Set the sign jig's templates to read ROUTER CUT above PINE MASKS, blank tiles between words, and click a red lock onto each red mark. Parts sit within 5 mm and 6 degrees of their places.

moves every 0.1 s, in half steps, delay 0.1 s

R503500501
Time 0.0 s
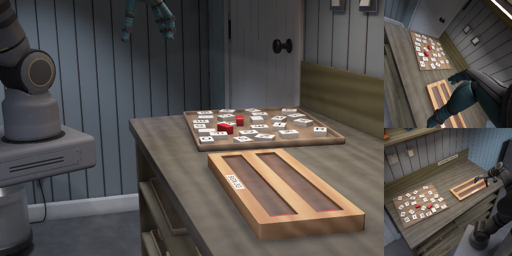C513 R474518519500600500579500561080t513490603i518589604m503590605e385482535

B500500495
B500502483
B500504468
B500505453
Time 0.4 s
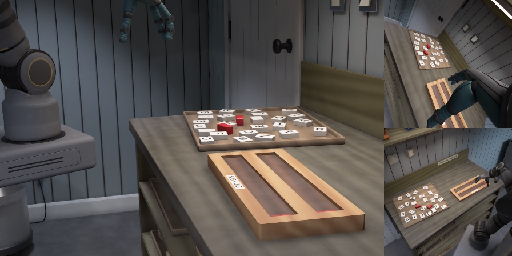C513 R471518516500600500582500557080t513490603i518589604m503590605e384482536

B500506441
B501507434
B501507431
B500507432
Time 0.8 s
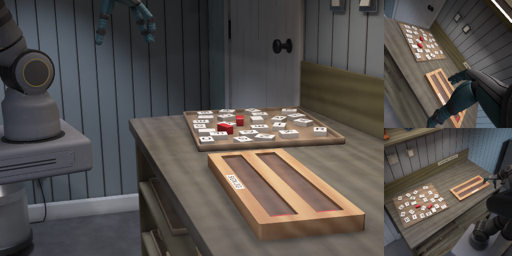C513 R461518503500600500592500540080t513490603i518589604m503590605e379482539

B500507437
B500506447
B500504460
B500502476
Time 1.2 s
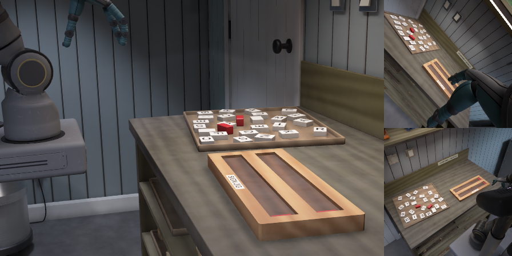C513 R450518494500600500597500525080t513490603i518589604m503590605e375482542

hold
hold
R509502505t500501500i500499500m500499500 B500500500
R517508512t500506501i500494501m500493500
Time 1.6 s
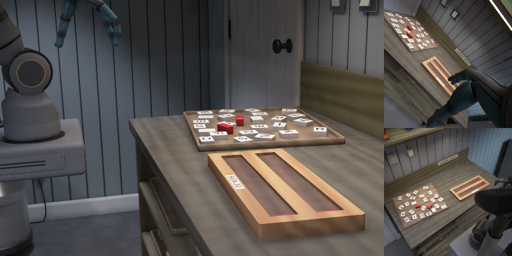C513 R449518493500600500597500523080t513490603i518589604m503589605e374481543

R543518531t500511501i500489501m500488500
R570530552500502500500t500515501i500486501m500488500
R598542574t500513500i500488500m500488500
R614552591500504500500t500511500i500489500m500488500
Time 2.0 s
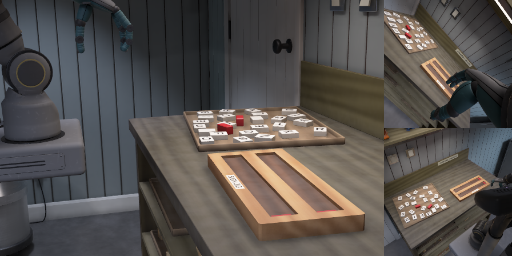C513 R459522500500600500597500522057t513505605i518574606m503576605e377480544

R623556600t500512500i500490500m500488500
R623558604500504500500t500513500i500488500m500488500
R617558607t500511500i500488500m500488500
R612558609t500509500i500494500m500495500
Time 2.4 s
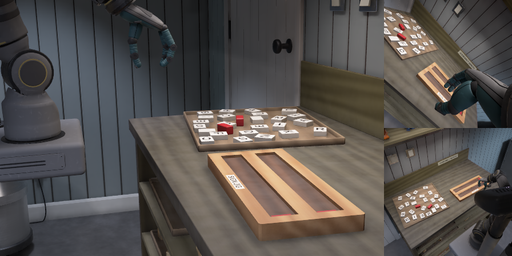C513 R480532518499600500598501521029t513518605i518560606m503561605e388476548

R604556611499504498500t500503500i500495500m500495500
R596556614t500503500m500496500
R586554617t501509498i500491498m500495499
R578552618501504497500t500502500i500499500m500498500
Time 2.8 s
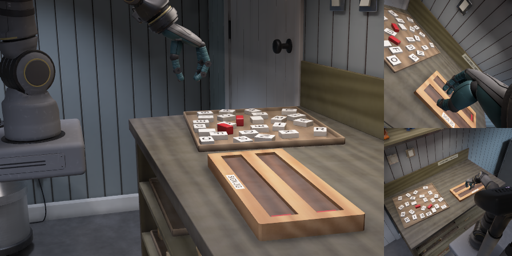C513 R498542538500600500598500519017t513524604i518554605m503555605e402474557

R566552620i500501500
R556550622500504500500
R542550626
R532548628500502500500
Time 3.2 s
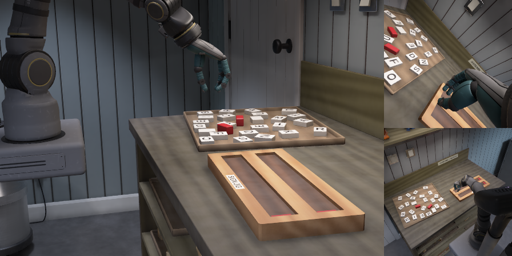C513 R508551560499600499599501517017t513525605i518554605m503554605e412475569

R521548631501502497500e521514561
R511548634501504497500
R499546637
R488544637500504500500
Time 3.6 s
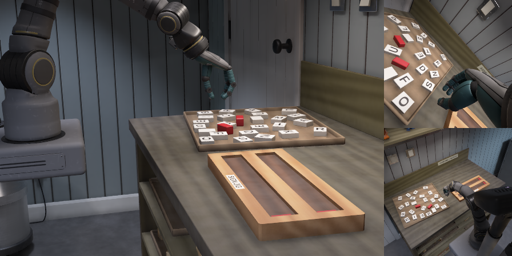C513 R511560584500600500599500515017t513524605i518555605m503554605e415478580

R478542640
R471540643500502500500
R463538645502502499500
R456540648502502499500e456548597
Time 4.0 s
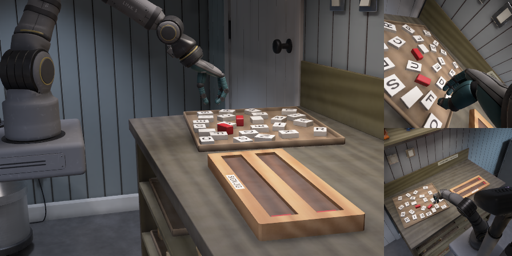C513 R506568609500600500599500513017t513524605i518555605m503554605e412483595

R449542649502504499500e446560599
R445546648
R445548640500502500500
R449546624500502500500
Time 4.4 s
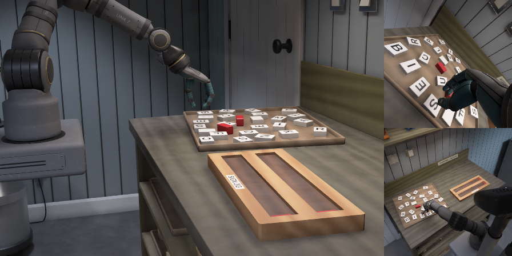C513 R497576635500600500599500511017t513524605i518555605m503554605e403494612

R461536593
R475524560
R487512530
hold
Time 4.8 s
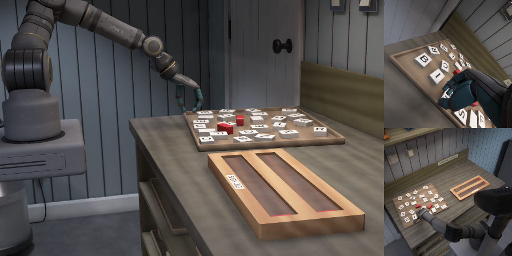C513 R491581649500600500599500511017t513524605i518555605m503554605e398502618

hold
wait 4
R503498497
hold
R503498497
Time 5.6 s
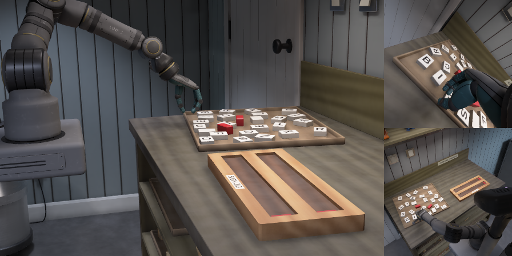C513 R491581649500600500599500511017t513524605i518555605m503554605e398502618

R503498497
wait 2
R500512500
R498526501
R498536501
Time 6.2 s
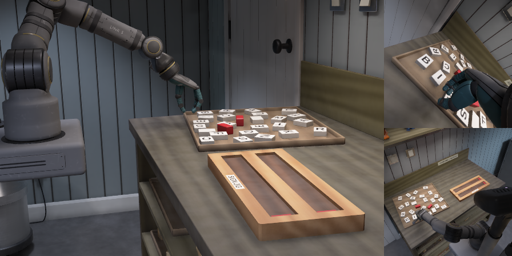C513 R491582649500600500599500511017t513524605i518555605m503554605e398503619

R497536499
R499530498
R501520497t500503500i500497500m500497500
Rt500506500i500495500m500495500
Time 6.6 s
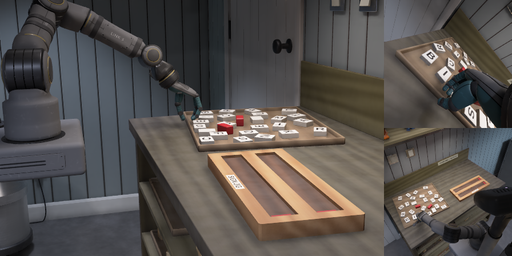C513 R491588649500600500599500511017t513524605i518555605m503554605e399505620

R502506499i500495500m500494500
Rt500506500i500494500m500494500
Rt500505500i500494500m500494500
Ri500494500m500494500
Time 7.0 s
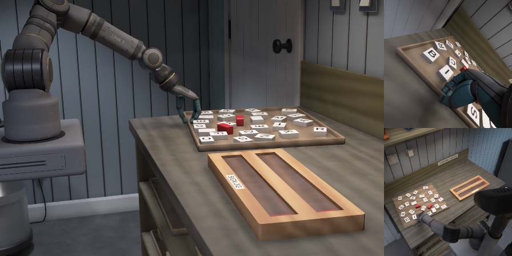C513 R491589649500600500599500511005t513530605i518548606m503548606e400505620

Rt500502499i500497499m500498499
Rt501510496i499494497m500497497
R499500498t502518493i499490495m500494496
Rt502522491i499487494m501492496e509488491
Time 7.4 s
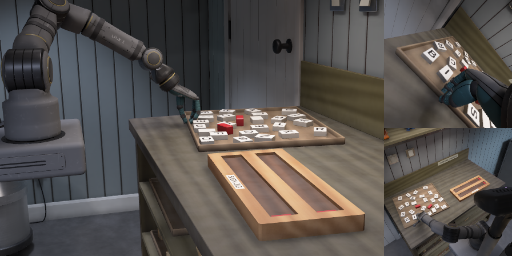C513 R491589649500600500599500511002t513532605i518546605m503547605e400505620

Re521474484
Rt502520491e531466477
Rm500492496e532468474
Re530472475
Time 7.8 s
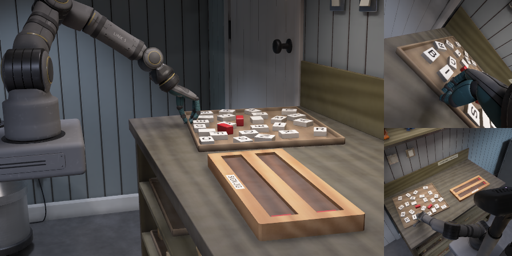C513 R491589649500600500599500511001t513533604i518546605m504546605e404500617

Re530476475
Re530476475
Re530478475
Re530480475
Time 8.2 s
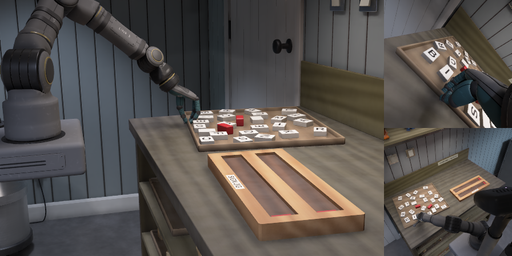C513 R491589649500600500599500511001t513533604i518546605m504546605e409496612

Re529482476
R497498497
R488498497
R467498495
